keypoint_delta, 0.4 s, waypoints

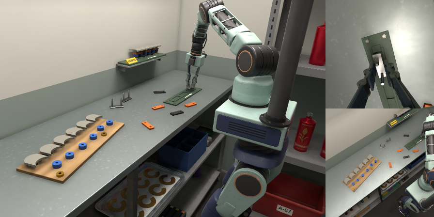R 197 479 1573, -5 99 9, 85 9 -51, 23. Base. Camera 531, 2 38 92, 100 -6 0

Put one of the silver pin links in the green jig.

R500502499509501496490499507 B500500500
